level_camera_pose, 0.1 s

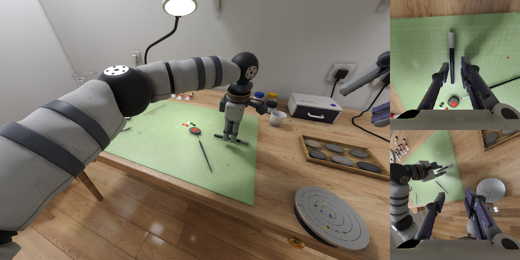R 250 75 180, -27 87 42, 67 48 -56, 44. L 130 302 386, 5 99 13, -38 14 -92, 27. Camera 343, 0 59 81, 100 0 0
R563519295473587542567548444044 L532576346505599513462514408027

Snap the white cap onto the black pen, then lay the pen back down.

L528566344511597520464523410027
